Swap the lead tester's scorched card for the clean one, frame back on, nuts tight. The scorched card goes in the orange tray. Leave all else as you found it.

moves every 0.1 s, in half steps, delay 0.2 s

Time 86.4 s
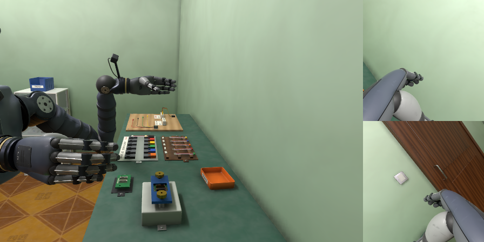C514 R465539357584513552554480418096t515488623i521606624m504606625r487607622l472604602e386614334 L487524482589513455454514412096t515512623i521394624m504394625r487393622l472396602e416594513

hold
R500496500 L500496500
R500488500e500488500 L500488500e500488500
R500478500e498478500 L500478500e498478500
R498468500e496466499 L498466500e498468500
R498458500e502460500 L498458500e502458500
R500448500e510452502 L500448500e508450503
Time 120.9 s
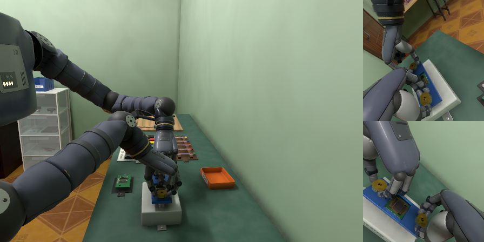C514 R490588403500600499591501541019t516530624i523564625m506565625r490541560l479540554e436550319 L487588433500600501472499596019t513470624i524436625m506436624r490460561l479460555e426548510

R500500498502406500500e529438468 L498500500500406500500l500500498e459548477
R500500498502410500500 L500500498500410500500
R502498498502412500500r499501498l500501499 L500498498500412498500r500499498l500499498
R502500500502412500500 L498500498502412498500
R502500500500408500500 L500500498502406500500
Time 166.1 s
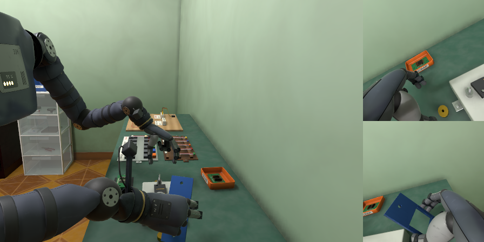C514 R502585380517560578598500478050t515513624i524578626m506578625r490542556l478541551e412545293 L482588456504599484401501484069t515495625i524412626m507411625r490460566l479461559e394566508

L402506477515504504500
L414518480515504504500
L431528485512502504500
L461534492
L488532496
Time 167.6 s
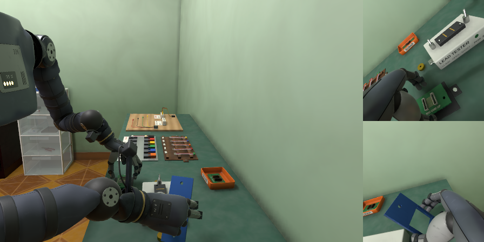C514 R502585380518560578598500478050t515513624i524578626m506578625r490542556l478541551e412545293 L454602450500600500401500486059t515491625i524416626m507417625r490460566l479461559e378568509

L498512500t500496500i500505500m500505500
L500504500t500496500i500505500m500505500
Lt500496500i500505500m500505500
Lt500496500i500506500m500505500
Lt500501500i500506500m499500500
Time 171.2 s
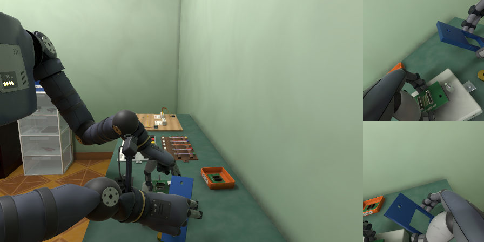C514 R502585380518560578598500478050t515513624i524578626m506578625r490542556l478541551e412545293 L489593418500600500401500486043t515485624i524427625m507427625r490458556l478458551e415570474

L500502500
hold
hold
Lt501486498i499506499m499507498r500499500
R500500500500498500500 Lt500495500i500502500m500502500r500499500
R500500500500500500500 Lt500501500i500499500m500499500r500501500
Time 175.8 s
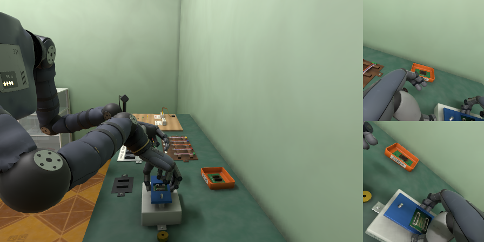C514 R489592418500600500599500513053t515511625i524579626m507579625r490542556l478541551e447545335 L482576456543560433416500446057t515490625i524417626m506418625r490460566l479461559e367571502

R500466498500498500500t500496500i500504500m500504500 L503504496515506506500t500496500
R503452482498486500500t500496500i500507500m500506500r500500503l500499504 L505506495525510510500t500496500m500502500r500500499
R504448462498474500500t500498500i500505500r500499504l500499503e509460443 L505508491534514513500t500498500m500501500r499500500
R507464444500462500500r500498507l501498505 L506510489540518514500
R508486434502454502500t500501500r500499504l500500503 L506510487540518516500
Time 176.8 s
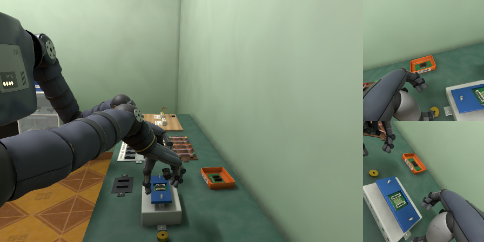C514 R491582396500600499577500563064t515507625i524586626m507586625r490541564l478540558e442530306 L483583454513595471405504470047t515484625i524422626m506422625r490460566l479461559e393567506

R508530436500454500500r500499501 L506528489538518516500e556488489
R505550458502468500500l500499501 L505542493528512513500e530496487
R503562480502484500500 L503554494515506506500e506504489
R499558494 L500548498506502503500
R498540500 L500534502502502500500
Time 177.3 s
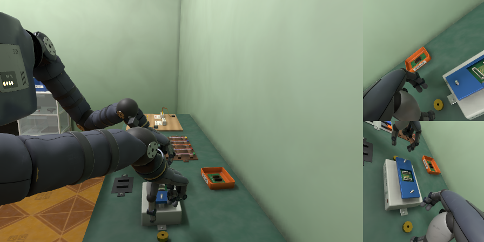C514 R493592383500600500553500585064t515507625i524586626m507586625r490540566l478539560e437526298 L484593452500600499401500483047t515484625i524422626m506422625r491460566l479461559e404566503

R498520500 L498518500
hold
R500500500
hold
R500502502t500504500i500496500m500496500 L500502502t500496500i500505500m500504500
R500508502m500495500 L500512500t500495500i500506500m500505500
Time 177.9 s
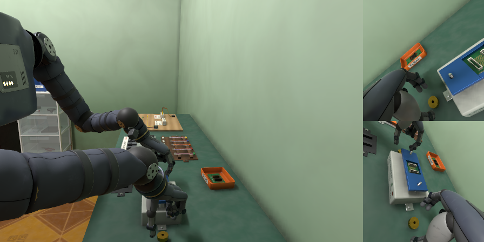C514 R493597383500600500552500585064t515507625i524586626m507586625r490540566l478539560e436529299 L484597452500600500401500484047t515484625i524422626m506422625r491460566l479461559e402567503

R500514500t500504500i500496500m500495500 L500522500500498500500t500495500i500506500m500505500
R500518500498500500500t500504500i500495500m500495500 L500528498t500495500i500506500m500505500
R500518500t500504500i500495500m500495500 L500530498t500496500i500506500m500505500
R500518500t500504500i500495500m500495500 L498530500t500496500i500506500m500505500
R500518500t500504500i500495500m500495500e503500505 L498524500t500495500i500506500m500505500
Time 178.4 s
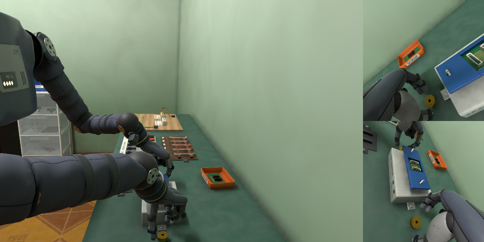C514 R493601383500600499552500585051t515513625i524579626m507579625r490540566l478539560e436530300 L484603452500600500401500483032t515477625i524431626m506430625r491460566l479461559e401568502

R500516500t500504500i500494500m500495500 L500512500t500495500i500506500m500505500
R500514500t500504500i500494500m500495500 Lt500495500i500507500m500505500
R500514500t500504500i500494500m500495500 Lt500500499i500501500m500505500
R500512500t500504500i500494500m500495500 Lm500506500
R500508500t500505500i500494500m500495500 Lt500494499i499505499m500501499
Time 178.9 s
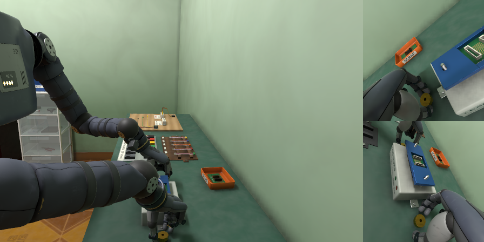C514 R493605383500600499552500585037t515519625i524571626m507571625r490540566l478539560e437531301 L484606452500600500401500483022t515474625i524437626m506437626r491460566l479461559e400568502

Rt500505500i500494500m500495500 Lt501486498i499509498m500503498r500500498l500500499
Rt500505500i500494500m500495500 Lt501485497i499508498r500500497l501500497
Rt500505500i500494500m500495500 Lt501485496i499508497m500504498
Rt500505500i500493500m500495500 Lt502485496i498509497m500505498r500500497l501500497
Rt500501500i499498500m500499500 Lr499500497
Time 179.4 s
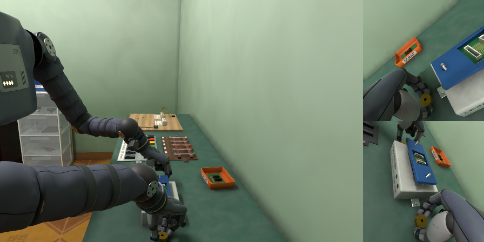C514 R493606383500600499552500585022t515525625i524562626m507563625r490540566l478539560e437532302 L484606452500600500401500483020t514473625i525438626m506438625r491460564l479461557e400568502

Rt500508498i499496498m500498498l501500499 Lt502486497l500500498
Rt501515496i498494497m499495497r500500497l501500497 Lr500500497l500500498
R500496500500498500500t502520495i498491497m499492497 L500498500
R500482500500492500500t502518495r500500497l501500497 L500486500t503486496r500499497l500499498
R500462500500484500500i499490497m500491497r500500497l501500497 L500468500
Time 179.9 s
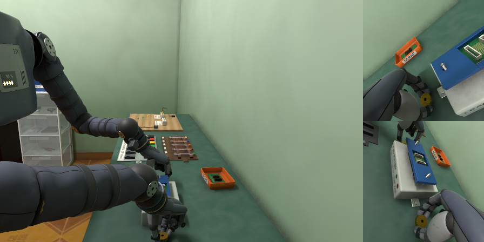C514 R493606383500600499552500586019t515527624i524560626m506562625r490540564l479539557e437532301 L484606452500600500401500483020t514473625i524438626m507438625r490460560l479461554e400568502

R500440502500476500500r500500497 L500446500
R500422502500468500500t501517495r500500497l500500498 L500430500500498500500r500499498l500499499
R498418510500458502500r500500497l500500498 L501424496
R497424522500452502500 L502426486500498500500t502485496i498511497m499506498r500499499l500499499e538490492
R494444538502450500500 L505438468t502483495i498512496m499506497r499499499l500499499e544494477
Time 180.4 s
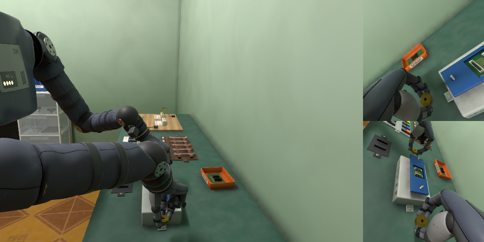C514 R493590384500600499528501596019t515527624i525560626m506562625r491540559l479539554e440524300 L484591451500600500402500482020t515473624i524438626m507438625r490459557l478459552e404566502

R492464549502450500500r499501498l500501499 L508454451t502481495m500507497e547500459
R493478560500450500500 L510472437500498500500r500499499e545502446
R492488564500450500500 L510486433i498512496
R491502557500458500500r500502499l500501499 L509502445500498500500
R493512543500468500500 L506514462
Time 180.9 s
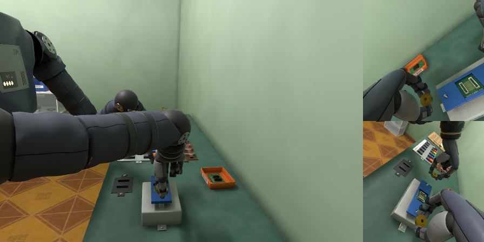C514 R491580397500600500481500598019t515527624i525560626m506562625r490540557l479540552e450523313 L486581438500600500402500480019t515473625i524439626m507439625r490457556l478458551e415566491

R496518524500482500500 L501520480
R499522508 L499520494
R498516500r500501499l500501500 L498514500
hold
hold
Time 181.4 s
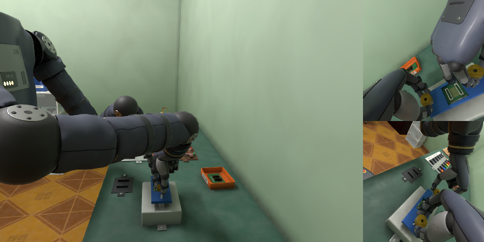C514 R490585403500600500466500594019t515527624i525560626m506562625r490542556l478541551e453526321 L487585433500600500402500480019t515473625i525439626m507439625r490457556l478458551e416567487

hold
R502500498
R503502496 L502502502
R500506498 L502506500
R500508500 L500508500
R500512500 L498510500
R500514500498500500500 L500512502
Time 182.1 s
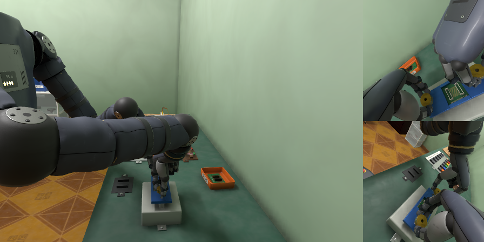C514 R490586403500600500466500594019t515527624i525560626m506562625r490543556l478542551e453527321 L487586433500600500402500480019t515473625i525439626m507439625r490457556l478458551e415567487

R500510500 L500508500
hold
hold
R500502500500510500500 L500502500500510500500t504481495i497512496m499506498
R500502500502524500500e493496481 L500502500500524500500
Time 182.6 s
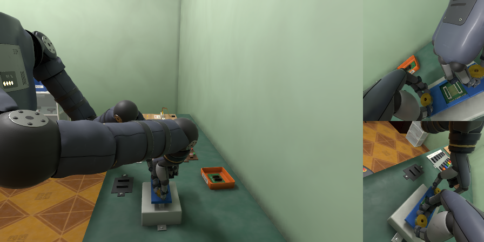C514 R490588403500600500466501594018t515527624i525560626m506562625r490543556l478542551e453528322 L487588433500600500402500480019t515473625i525439626m507439625r490457556l478458551e414568487

R500502500500548500500 L500502500500548500500
R502502500500572500500 L500502500500572500500
R502502498500580500500 L500502498500580500500
R500502498500578500500e481502469 L500502498500580500500t500481494i498513495m500504498
R500502498500576500500 L500502500500578502500
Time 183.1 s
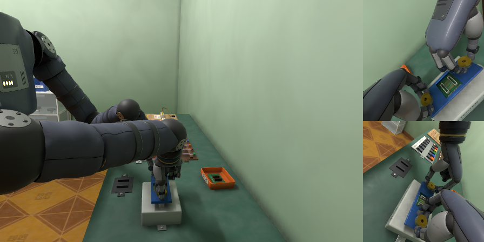C514 R490588403500600500508500600018t515527624i525560626m506562625r490543556l478542551e449526313 L487588433500600500402500522019t517472625i524438626m506439625r490457556l478458551e414563499

R500502498500578500500 L500502500500578502500
R500502498500582500500 L500502500500580500500
R500502500500586500500 L500502500498584500500
R502502498500594500500 L500502500500592500500
R502502498498602500500t504517495 L500502500500602500500
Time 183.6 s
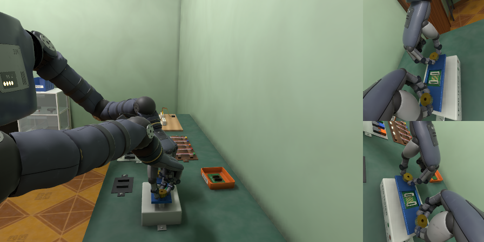C514 R490588403500600500573500569018t514528624i525560626m506563625r490543556l478542551e444533312 L487588433500600501443500582019t516472624i524438626m506439625r490457556l478458551e421552510

R500502498498606502500 L500502500500606502500
R500502498498608502500e510546591 L500502500500606502500
R500502498498608500500 L498502500500608500500
R498502498498598500500 L498500500500598500500
R498502500498560502500 L500500500500560502500
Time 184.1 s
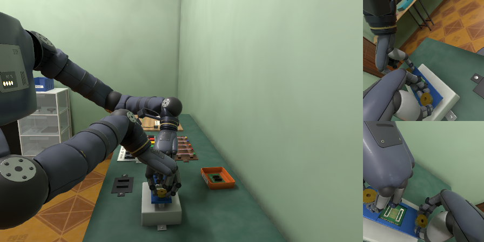C514 R491588403500600501598500480018t515527624i525559626m506562625r490543556l478542551e445547332 L487588432500600500533500594019t516472624i524437626m506438625r490457556l478458551e438543499

hold
hold
Lt500483495
R498500502500496502500t501508498i499496498m500496498 L500500502502496500500t500492498i499506498m500503499
R496498501500486500500t500499500i500501500m500501500e504490485 L500500502502486500500t500501500i500499500m500499500
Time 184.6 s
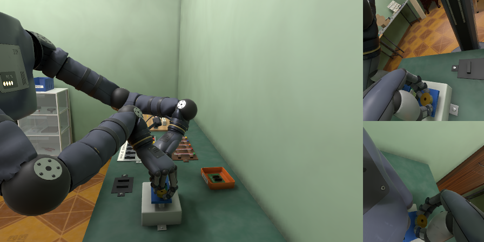C514 R491588403500600500585500447018t515527624i525559626m506562625r490543556l478542551e445549340 L487588432500600499565501576019t515472624i524438626m506438625r490457556l478458551e442540493

R496498501500450500500t500498500i500501500m500501500 L500500502500448498500t500502500i500498500m500499500
R496498501500412500500t500497500i500502500m500502500 L499500504500410498500t501503500i500497500m500498500
R496498499500394500500t499496500i500503500m500503500e493458400 L497500504500394500500t501503500i500497500m500497500
R496498499500390500500t499492500i500512499m500510500r500499502l500499502 L500498502500390500500t500508500i500490500m500492500r500501502l500501502
R498498500502390502500i500514499m500513500r500499503l501498503 L500498500498390500500i499488499m500490499r500501503l500501503
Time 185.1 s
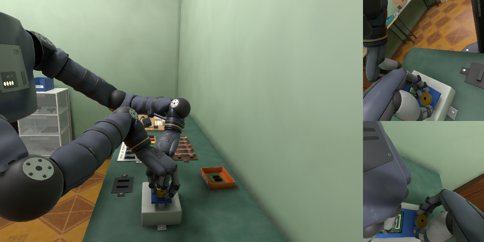C514 R491588403500600499600500490025t516525624i525564626m507565626r490543556l478542551e445543324 L487588433500600501523499597026t515475624i524434626m506434626r490457556l478458551e432546504

R500500500502394502500t500496500i499511499m500510499r500500505l501498506e498440435 L498498498498394498500i499492499r500500505l501502506e435544514
R502498498502404500500i499503500m500503500r500500505l500499504e511432457 L498500498498406498500i499498500m500497500r500500505l500501504e443554489
R502498498502416500500t500501500m500499500r500499503l500500502 L500500498498418500500i500501500r500501503l500500503
R504498499502424500500i499498500m500498500r500500502l500500502 L500500498500424500500r500500502l500500502
R504498499502426500500r500500502 L500500500502424500500r500500502
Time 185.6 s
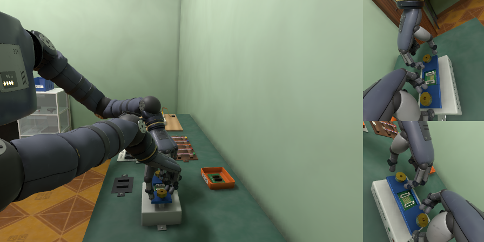C514 R490588403500600499565501576044t515518624i524577625m507577625r490542562l478540556e446528310 L486588433500600500434500575043t515482624i524424625m506424625r490458561l478460556e417556508

R504498499502426500500 L500500498500426500500
R502498498502426500500r500500502l501500501 L498500498500426500500t500499500r500500502l501500501
R500500500502418500500l501500501 L498500498502418500500
R500500502502410500500r500499501 L500502498502412500500r500501501
R500500502500404500500r500499501 L500502498502404502500r500501501l500501501e515522407
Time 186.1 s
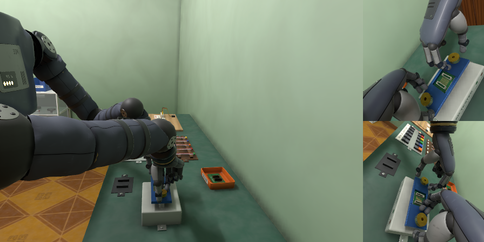C514 R490588402500600499501501600042t515519624i523575625m507575625r490542564l479540558e451525316 L487587433500600499401500515042t515482624i524425625m506425625r490458564l479460558e413566494

R500500502500396500500 L498502498502396502500
R502498502500420500500r500499501e531490576 L498500498502420500500r500501501e521504420
R500498502500462500500 L496500497502462500500
hold
hold
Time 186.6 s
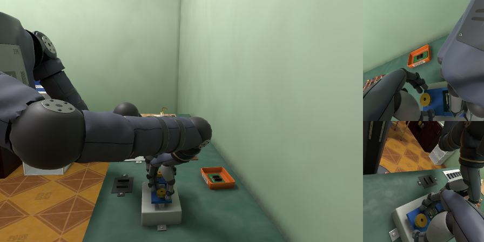C514 R491588403500600500429499571042t515519624i523575625m507575625r490540566l479540559e458525333 L487588433501600500420500440042t515481624i524425625m506425625r490460566l479461559e416569474

R500500498
Re496510499
Re490528502
Re485540508 L500500500
Re484542510
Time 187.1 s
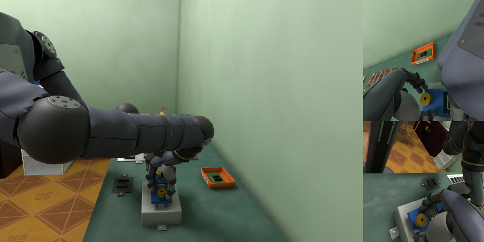C514 R491588403500600500428500570042t515519624i523575625m507575625r490540566l479540559e457527333 L486588433500600500421500439042t515481624i524425625m506425625r490460566l478461559e417569474

Re484540512
Re483540516
Re483538520
R500500502e482538522
Re485530518
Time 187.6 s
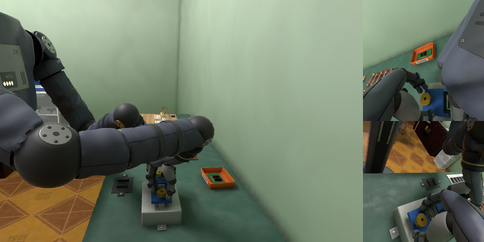C514 R491588403500600500428500570042t515519624i523575625m507575625r490540566l479540559e452538337 L486588433500600500421500439042t515481624i524425625m506425625r490460566l478461559e417569474

hold
hold
hold
Rt500508500i500493500m500492500 Lt500492500i500508500m500508500
Rt500512500i500489500m500488500 L500500500500502500500t500488500i500512500m500512500
R500500498500502500500t500511500i500489500m500488500 Lt500489500i500512500m500511500
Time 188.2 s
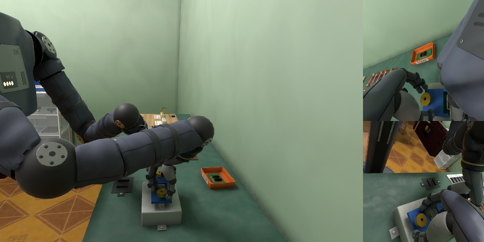C514 R491588403500600500428500570041t515519624i523575625m507575625r490540566l479540559e451542340 L486588433500600500421500439041t515481624i524425625m506425625r490460566l479461559e417569474

Rt500503500i500499500m500499500 L500500500500502500500t500496499i500502499m500502499
R500500500500504500500t501507498i500498499m500498498r500501498l500500499 L500500500500504500500t501491497i499503499m500503498r500499498l500499498
R500500500500512500500t501513496i499495498m499495497r500500497l500500497 L500500500500512500500t501485495i499506498m500506497r500500497l501500497
R498500500500550500500t501513496i499493499m499493498 L500500500500548500500t501484495m500507497l501499497
R498500500500588500500t502513496i499493498r500500497 L500500502500588500500i499507498m500507498r500500497l501499497
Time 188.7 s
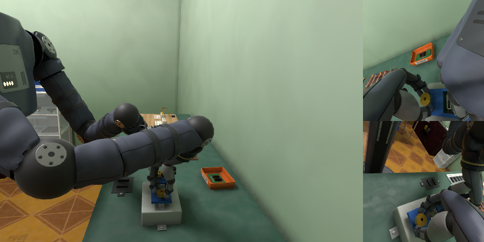C514 R491588403500600500431500572022t515529624i524566625m507566625r490540565l479540558e450543338 L486588432500600500419500442021t515471624i524435625m506435625r490460565l478461558e416569475

R498500500500606500500t502514496i499492498m500494498r500500497l501501498 L500498502500608500500m500507498r500500497e489472612
R498500500500610500500m500493498l501501498 L500500502500612500500l500500498
R498500502500612500500t503515496r500500497l500501498e436542456 L500500502498612500500r500500497l500500498
R498500502500610498500l500500498 L500500500498610502500l500500498
R498500502500608498500r500500497l500500498 L500500500498608502500
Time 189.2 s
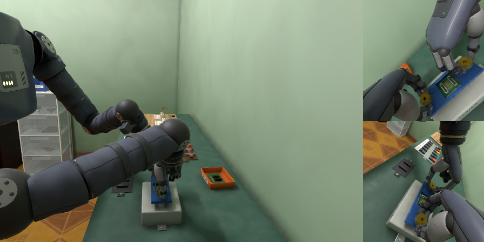C514 R490588402500600499508501600019t514530624i524565625m506564625r491540561l479540555e435553323 L486588433500600501403500522020t516470624i524436625m506436625r491460561l479460554e415562501

R500500502500606498500e453548527 L500500502498608500500r499499498l500499498
R500500502500606500500t504515495r499501498l500501498 L500500502498606500500
R500500502500606500500 L502500502498606502500
R500500502498608500500 L502500500498608502500t499485496r500499499l500499499
R500500502498610500500i499492498r500502499 L500500500498610500500
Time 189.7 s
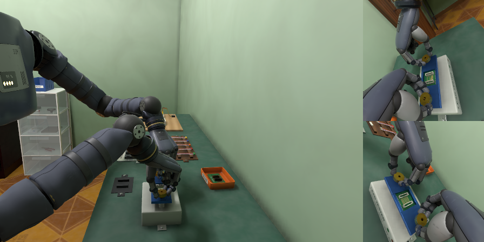C514 R490588403499600500588500547019t514530624i524565625m506564625r490541557l479541552e423566331 L486588433500600501466499594019t516470624i524436625m506435625r490459557l478459552e426548509

R502500502498612500500 L500500500500610500500
R502500502498608500500 L500500500500608502500r500499499
R500500502498574500500 L500498498500574502500
R500498502498530500500 L500498498500530500500
hold
